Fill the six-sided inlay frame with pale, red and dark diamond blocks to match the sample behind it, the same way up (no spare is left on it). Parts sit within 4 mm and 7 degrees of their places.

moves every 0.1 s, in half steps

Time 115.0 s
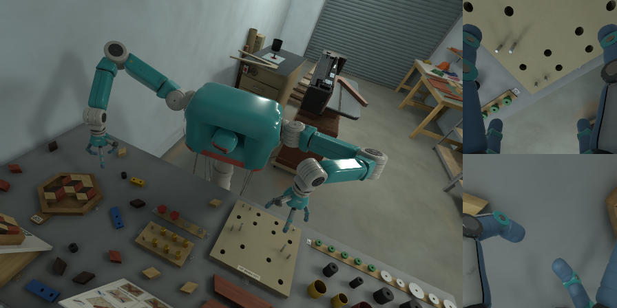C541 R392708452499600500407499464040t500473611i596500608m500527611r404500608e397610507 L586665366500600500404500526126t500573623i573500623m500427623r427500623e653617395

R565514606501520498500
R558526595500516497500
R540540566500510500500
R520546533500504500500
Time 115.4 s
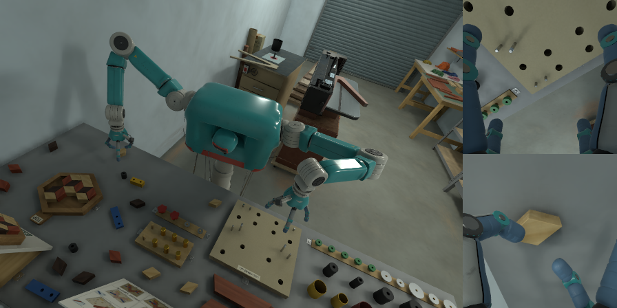C541 R403715469499600500403499474040t500473611i596500608m500527611r404500608e404600510 L586665366500600500404500526126t500573623i573500623m500427623r427500623e653617395

R506532512
hold
hold
R502496501
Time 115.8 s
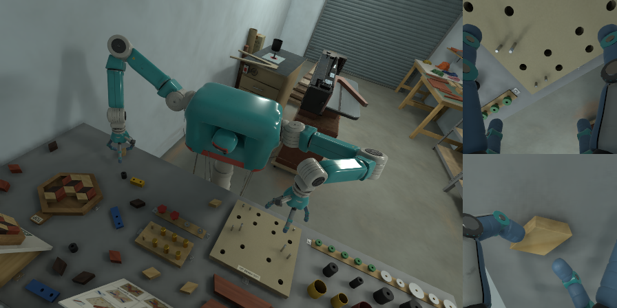C541 R404718470500600500403500474040t500473611i596500608m500527611r404500608e402603510 L586665366500600500404500526126t500573623i573500623m500427623r427500623e653617395

R500500500t500504501m500496500
R500508500t500505501m500495500
R502514501500502500500m500495500
Rt500504500m500495500
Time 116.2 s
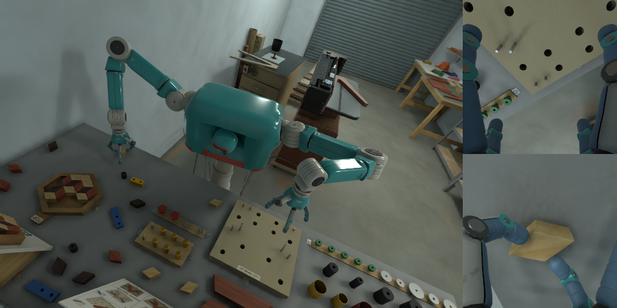C541 R404720470500600500403500475031t500478612i596500608m500522611r404500608e401605509 L586665366500600500404500526126t500573623i573500623m500427623r427500623e653617395

R500502503t500503500m500495500
Rt500503500m500495500
Rt500500499m500497499
Rt500502497i497500502m500494496r503500502
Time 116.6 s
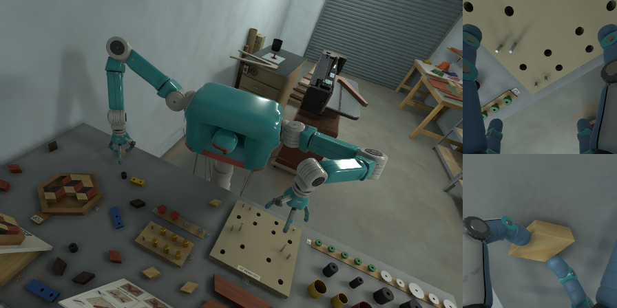C541 R404720470500600500403500475028t500479612i596500608m500520612r404500609e401605509 L586665366500600500404500526126t500573623i573500623m500427623r427500623e653617395

R500494500t500504497i496500504m500493496r504500503
R500468500t500504498i495500504m500494497r505500504
R496438495500504500500i496500503m500494497
R482418471500520500500t500505498i496500503m500492497r503500503
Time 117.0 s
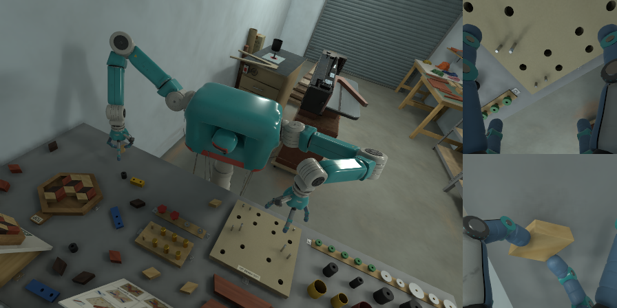C541 R403711469500600500402500478027t500479611i591500613m500519611r409500612e404599510 L586665366500600500404500526126t500573623i573500623m500427623r427500623e653617395

R461418442500540500500t500505497i495500503m500491496r504500503
R442444418498558499500t500506497i496500503m500491495r505500503
R432476405498570499500t500507496i495500503m500489494r503500502
R432492405498576499500t500508496m500488493r504500502
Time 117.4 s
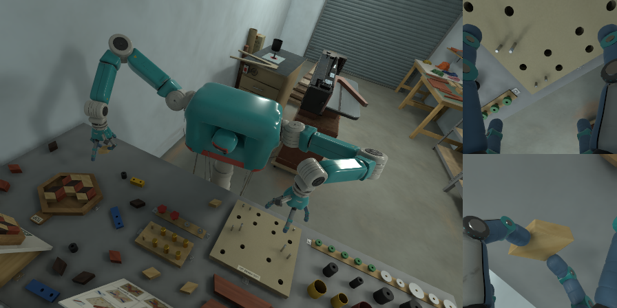C541 R390702450500600500403500524027t500479611i586500616m500519611r413500615e402603509 L586665366500600500404500526126t500573623i573500623m500427623r427500623e653617395

R435496410498578499500i496500503r504500503
R437496411499580502500t500509495i497500502m500487492r505500503
R437498411499580502500i496500502m500486491
R434500412499578502500t500510494i496500502m500485491r504500502e471590432
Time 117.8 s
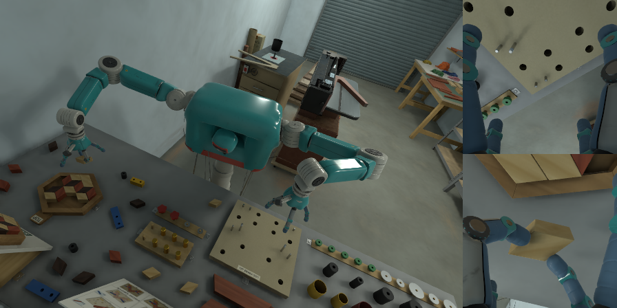C541 R376702430501600500433501575027t500479612i582500618m500519611r418500618e392625500 L586665366500600500404500526126t500573623i573500623m500427623r427500623e653617395

R432500408499578502500i497500502m500484490r503500502e482580415
R429504402499574502500t500511493i497500502m500484489r503500502e492580398 Le500500500
R432518408499566502500i497500502m500483488r503500502
R450532434499546502500t500512492i497500502m500482488r503500501
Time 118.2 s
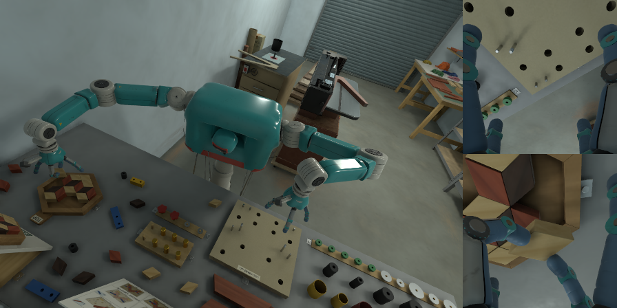C541 R362705409501600500480500598026t500479612i579500620m500519611r421500620e390642479 L586665366500600500404500526126t500573623i573500623m500427623r427500623e653617395

R472542464500526503500
R487526487
R496506499499502502500r502500501
hold
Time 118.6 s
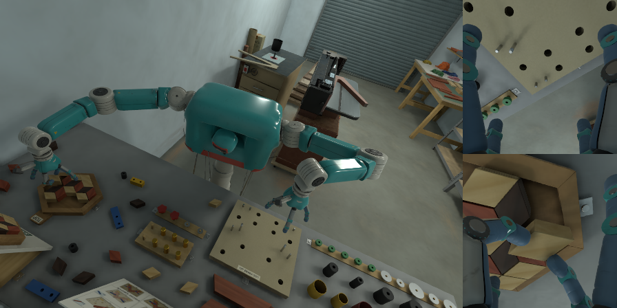C541 R360710406501600500487500599026t500479612i577500622m500519611r423500621e391647471 L586665366500600500404500526126t500573623i573500623m500427623r427500623e653617395

R500498503
hold
hold
Ri506500496r490500494
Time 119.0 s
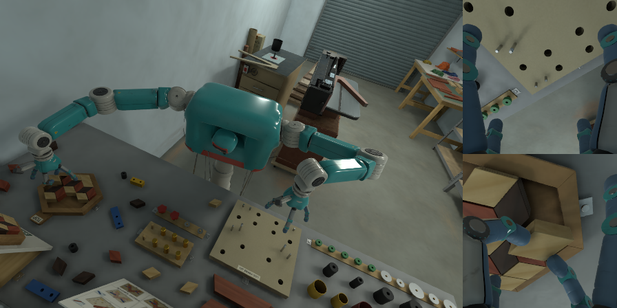C541 R360710406500600500487500599026t500479612i577500622m500519611r424500622e391647471 L586665366500600500404500526126t500573623i573500623m500427623r427500623e653617395

Ri509500495
Ri509500495r490500494
Ri509500494r490500494
Rr490500493
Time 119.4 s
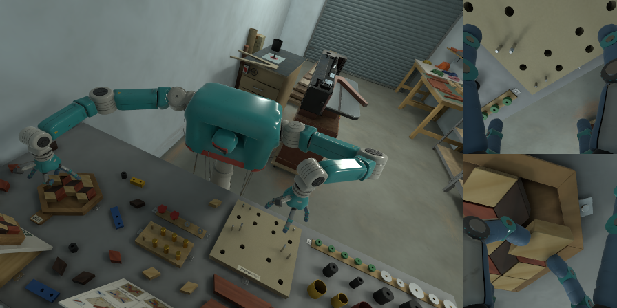C541 R360710406500600500487500599026t500479612i588500616m500519611r412500615e391647471 L586665366500600500404500526126t500573623i573500623m500427623r427500623e653617395

Rr491500493
Ri505500496r493500494
Ri506500495r494500495
hold
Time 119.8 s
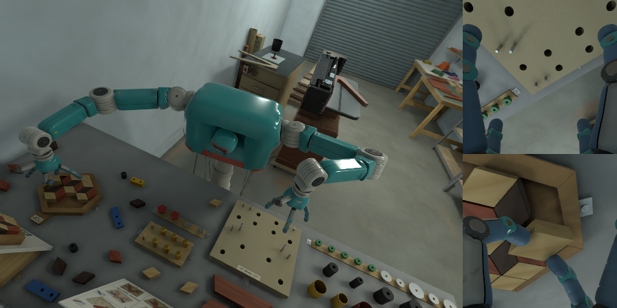C541 R360710406500600500487500599026t500479612i593500611m500519611r403500607e391647471 L586665366500600500404500526126t500573623i573500623m500427623r427500623e653617395

hold
R500498500
R500500500
R500504500
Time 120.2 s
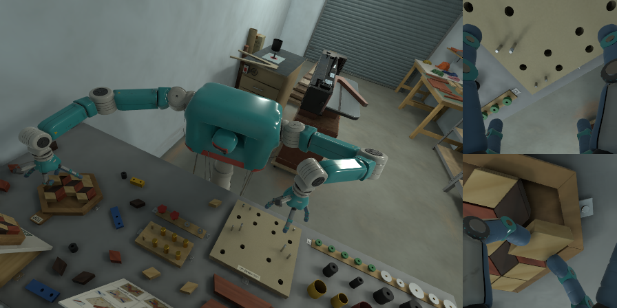C541 R359710406500600500487500599026t500479612i595500609m500519611r402500606e391647471 L586665366500600500404500526126t500573623i573500623m500427623r427500623e653617395

R500508503
R502508501
R506506499
R507506500
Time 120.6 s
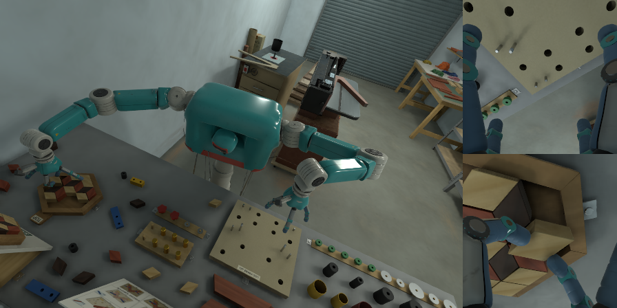C541 R360712406500600500487500599026t500479612i595500609m500519611r402500606e391648471 L586665366500600500404500526126t500573623i573500623m500427623r427500623e653617395

R507506500
R503506500
R502508501
R502508501
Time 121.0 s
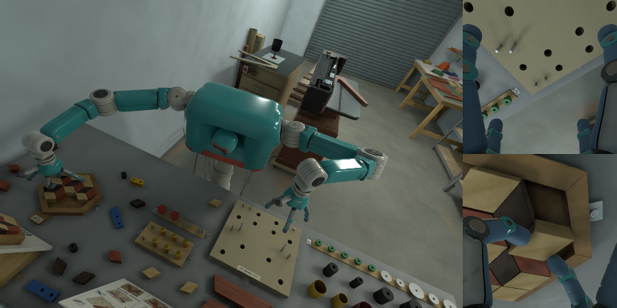C541 R361715406500600500487500599026t500479612i595500609m500519611r402500606e392649471 L586665366500600500404500526126t500573623i573500623m500427623r427500623e653617395

R500508500
R499506502
hold
hold
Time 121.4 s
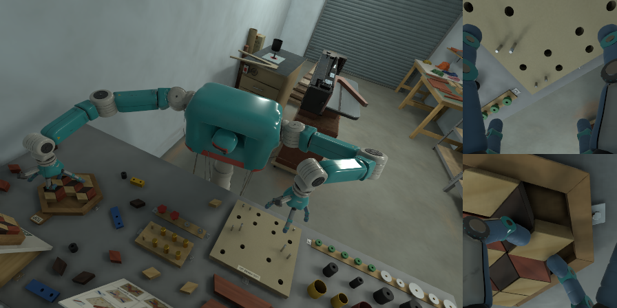C541 R361716406500600500487500599026t500479612i595500609m500519611r402500606e392650470 L586665366500600500404500526126t500573623i573500623m500427623r427500623e653617395

hold
R502498501t500508495i502500498m500488493
R502500501t500502499i501500500m500497499
Rt500499500m500501500
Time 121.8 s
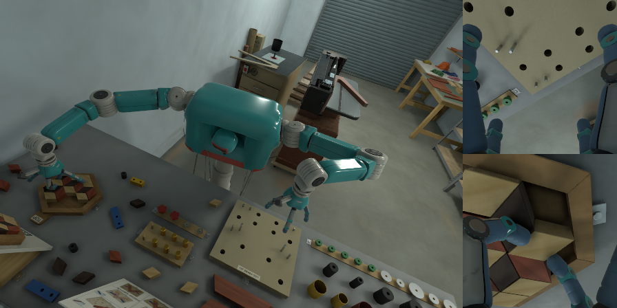C541 R361716406500600500487500599027t500479612i596500608m500519612r402500606e392650471 L586665366500600500404500526126t500573623i573500623m500427623r427500623e653617395

Rt500497500i499500501m500503500
Rt500496500m500504500
R499494502t500494500m500507500
R499480502500498500500t500495500r501500501
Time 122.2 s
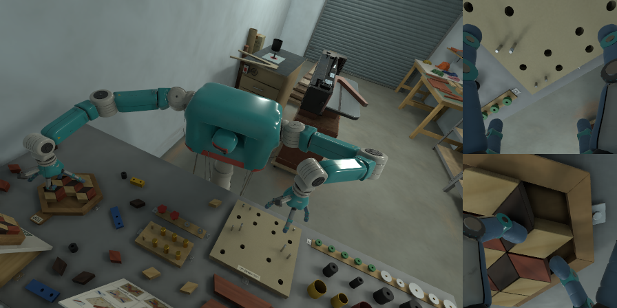C541 R361716406500600500487500599036t500474612i595500609m500524612r402500606e392650470 L586665366500600500404500526126t500573623i573500623m500427623r427500623e653617395

R495466509500496500500t500497500i501500499
R477460540500484500500r502500502
R454462576500468500500t500501500
R440474598500456500500
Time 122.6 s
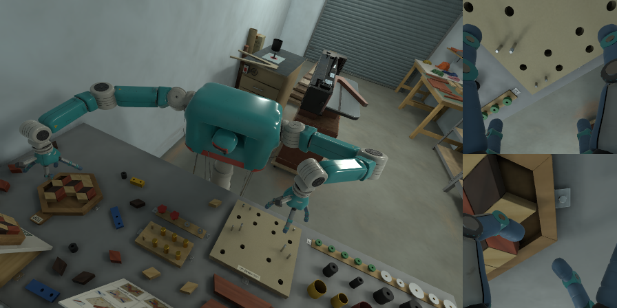C541 R354708417500600500470500595040t500473612i596500609m500527612r403500608e390645477 L586665366500600500404500526126t500573623i573500623m500427623r427500623e653617395

R436488607500448500500
R433496607500442500500
R433496607500438500500
R433496607502440501500
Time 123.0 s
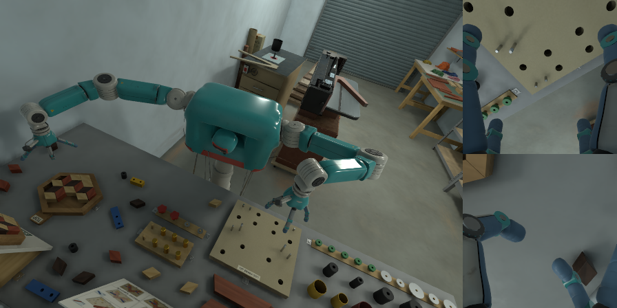C541 R338708440500600500432500574040t500474611i596500608m500527612r404500608e389640489 L586665366500600500404500526126t500573623i573500623m500427623r427500623e653617395

R433500607502442501500
R436514602500448500500
R442530595500458500500
R461544564502474501500
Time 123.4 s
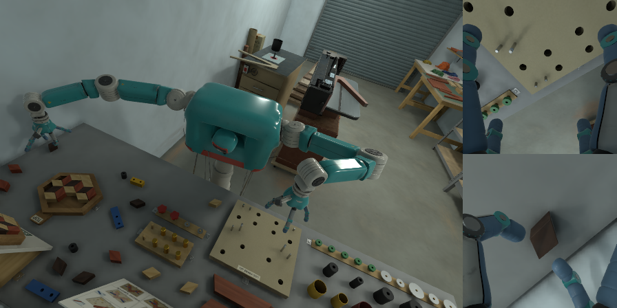C541 R325713461500600500412500547040t500474611i596500608m500527612r404500608e389643492 L586665366500600500404500526126t500573623i573500623m500427623r427500623e653617395

R481548531502488501500
R495530509
R500508503500498500500
hold
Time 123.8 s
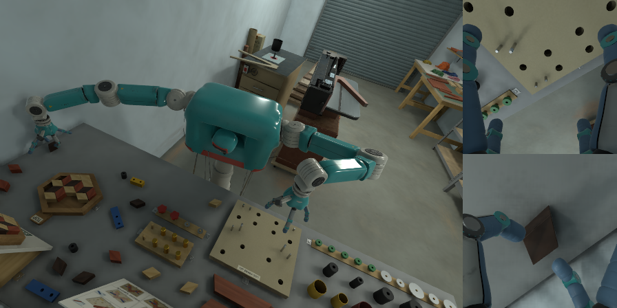C541 R324719463500600500410500543040t500474611i596500608m500527612r404500608e389649489 L586665366500600500404500526126t500573623i573500623m500427623r427500623e653617395

hold
hold
hold
R499506502t500505500m500494500
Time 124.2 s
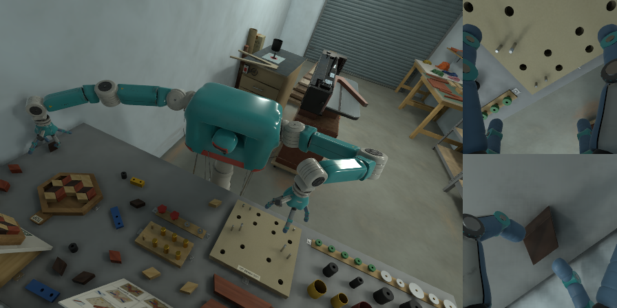C541 R324719463500600500410500543039t500474611i596500608m500527612r404500608e389649489 L586665366500600500404500526126t500573623i573500623m500427623r427500623e653617395

R499516502
Rt500505500
R500502500t500504500m500494500
Rm500494500
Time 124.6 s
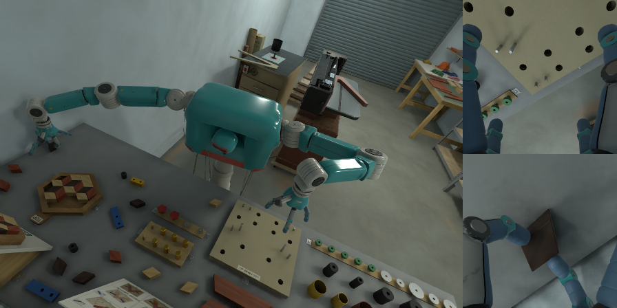C541 R323721463500600500410500543028t500479612i596500608m500521612r404500608e390650488 L586665366500600500404500526126t500573623i573500623m500427623r427500623e653617395

Rt500499499m500498499
Rt500502497i498500502m500494496r502500501
R500496500i497500503r503500503
R500474500t500504498i496500503m500494497r504500504
R501446498500502500500t500505498i495500504m500494497r504500504
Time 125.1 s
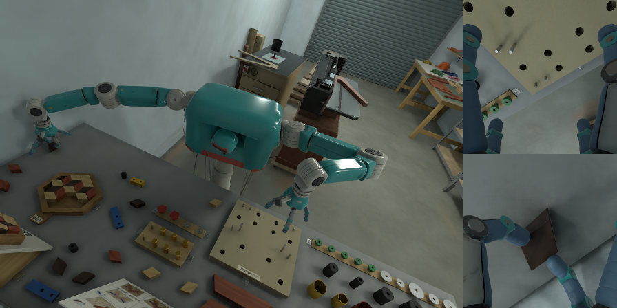C541 R323719463500600500410500543027t500479611i594500611m500519611r406500610e390649488 L586665366500600500404500526126t500573623i573500623m500427623r427500623e653617395

R515422481500510500500m500493497
R532414459500522500500t500506498i495500504m500492496
R548436434500536500500t500506497i495500504m500490495
R563468415498550499500
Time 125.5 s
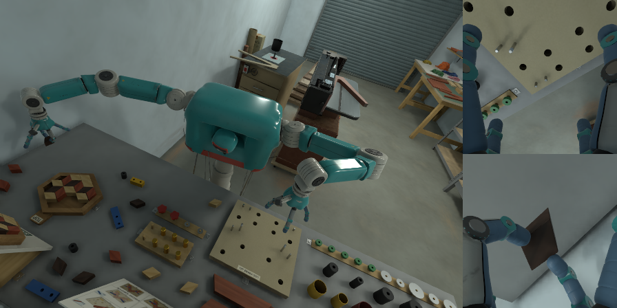C541 R330703454500600500418499557027t500479611i589500615m500519611r410500614e389637494 L586665366500600500404500526126t500573623i573500623m500427623r427500623e653617395

R568490406498558499500t500508495m500488493r501500501
R568496406498562499500
R570498405498564499500t500509495m500486492r502500501
R569500404498562499500
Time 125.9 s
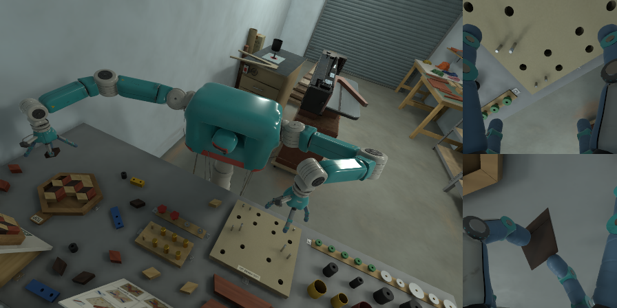C541 R345702433500600500451500587027t500479611i586500617m500519612r411500615e389637490 L586665366500600500404500526126t500573623i573500623m500427623r427500623e653617395

R568510406498556499500t500510494i499500501m500485491r502500501
R561520414500548500500t500511493i498500501m500484490r504500503
R544530443500532500500m500483489r506500504
R523534470500518500500
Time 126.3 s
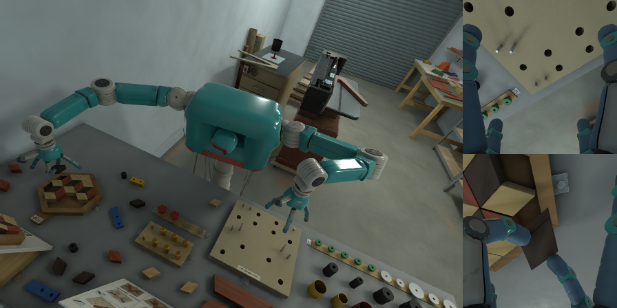C541 R358707416500600500484500599026t500479612i584500618m500519612r414500617e389643481 L586665366500600500404500526126t500573623i573500623m500427623r427500623e653617395

R509522489t500512492i497500501m500482488r502500501
R501506498i496500502r502500501
Ri495500503r502500501
Ri494500503r503500502
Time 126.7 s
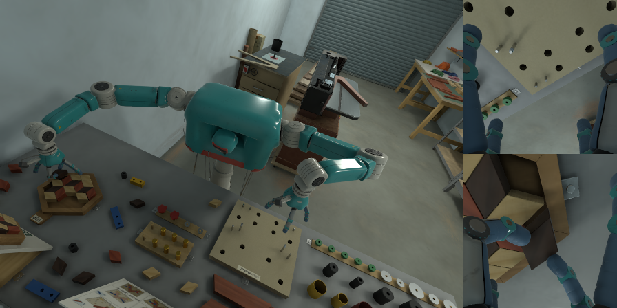C541 R359710414500600501487499599026t500479612i581500619m500519612r418500619e390645479 L586665366500600500404500526126t500573623i573500623m500427623r427500623e653617395

Ri507500495r495500497
Ri509500494r493500495
Ri510500494r494500496
Ri510500493r494500496
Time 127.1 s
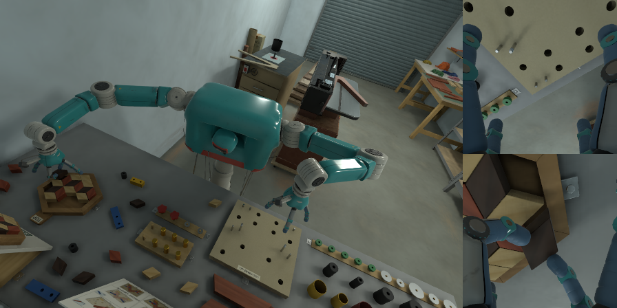C541 R359710414500600500487500599026t500479612i586500616m500519612r414500616e390645479 L586665366500600500404500526126t500573623i573500623m500427623r427500623e653617395

Ri509500493r493500494
Ri508500493
Ri507500494
Rr493500494
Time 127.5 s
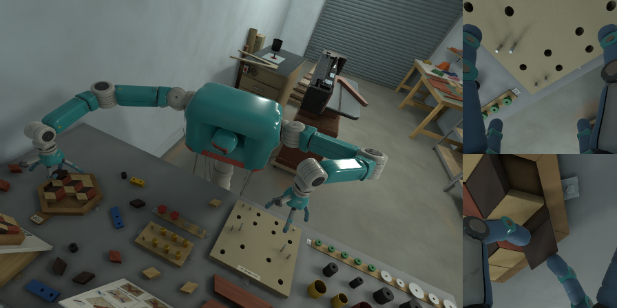C541 R359710414500600500487500599026t500479612i596500608m500519612r408500611e390645479 L586665366500600500404500526126t500573623i573500623m500427623r427500623e653617395

R502498501
hold
hold
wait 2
R499500502
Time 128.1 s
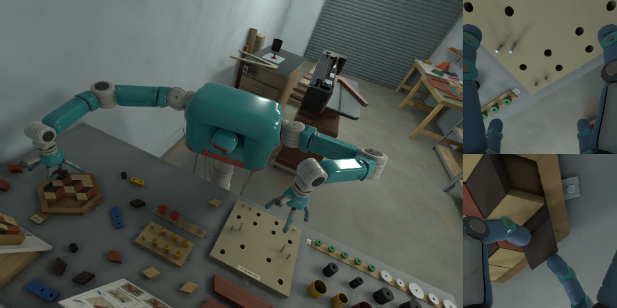C541 R359710414500600500487500599026t500479612i598500606m500519612r402500607e390645479 L586665366500600500404500526126t500573623i573500623m500427623r427500623e653617395

R498504503500502500500
R500506503
R502506501
R504506498
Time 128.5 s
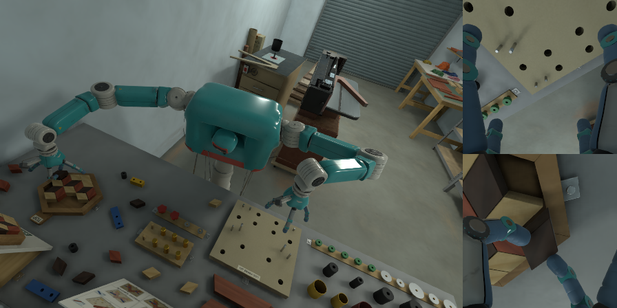C541 R359712414500600501488500599026t500479612i598500606m500519612r402500607e390645479 L586665366500600500404500526126t500573623i573500623m500427623r427500623e653617395

R504506498
R504508498
R501508498
R500506500
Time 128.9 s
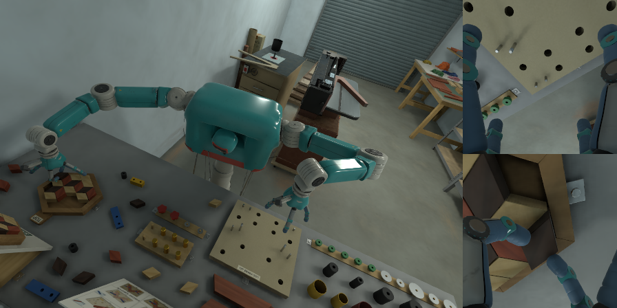C541 R359714414500600501488499599026t500479612i598500606m500519612r402500607e390647478 L586665366500600500404500526126t500573623i573500623m500427623r427500623e653617395

R499506502
R500508503
R500508503
R500504503
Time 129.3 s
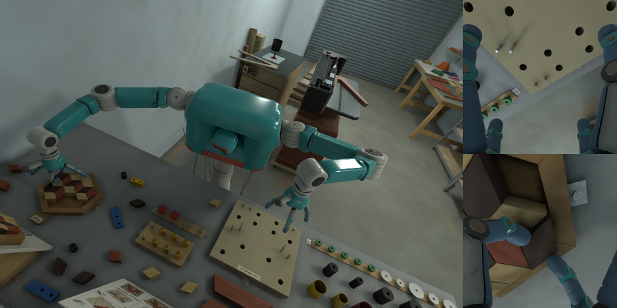C541 R359716414500600501488500599026t500479612i598500606m500519612r402500607e390648478 L586665366500600500404500526126t500573623i573500623m500427623r427500623e653617395

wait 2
Rt500510494m500485491
R500500500t500504498m500494497
Rt500499500m500501500
Rt500498500m500502500
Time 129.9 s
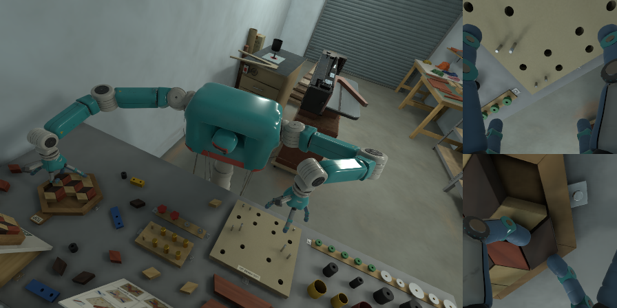C541 R359716414500600501488500599027t500479612i598500606m500519612r402500607e390648478 L586665366500600500404500526126t500573623i573500623m500427623r427500623e653617395

R500496503t500496500m500504500
R500492503t500495500m500505500
R502480501t500495500i499500501m500507500r501500501
R506462499t500497500
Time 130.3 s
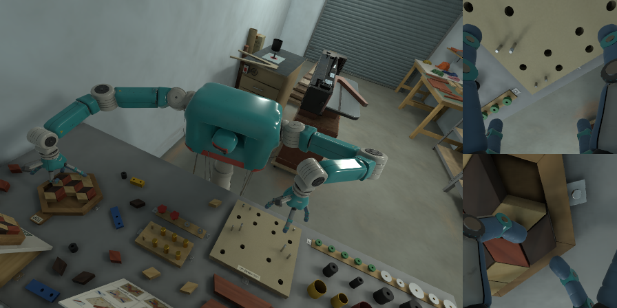C541 R359715414500600501488499599036t500474612i598500606m500524612r402500607e390647478 L586665366500600500404500526126t500573623i573500623m500427623r427500623e653617395

R527434501i499500502m500503500
R556418500500498500500
R588436497499494502500m500500499
R616468493500492500500
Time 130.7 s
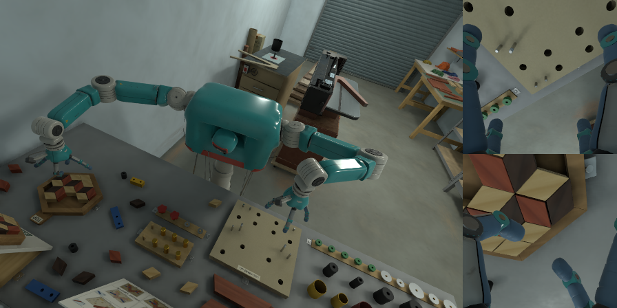C541 R371701413499600500486500599040t500473612i596500608m500527612r403500608e389639484 L586665366500600500404500526126t500573623i573500623m500427623r427500623e653617395

R628490495501492498500
R629498496500492497500
R629500496500492497500
R630498494500492500500
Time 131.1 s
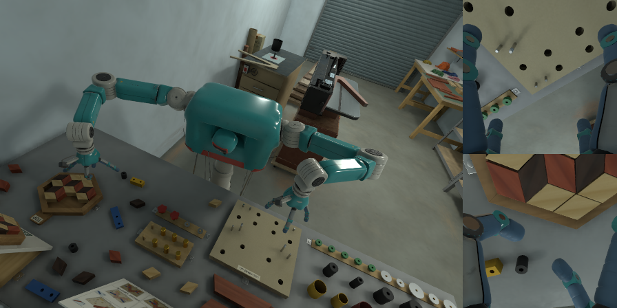C541 R399700413500600500480500598040t500473612i595500610m500527611r403500608e389638485 L586665366500600500404500526126t500573623i573500623m500427623r427500623e653617395

R630498494500490500500
R628500495501490498500
R629500493501490498500
R629498493501490498500
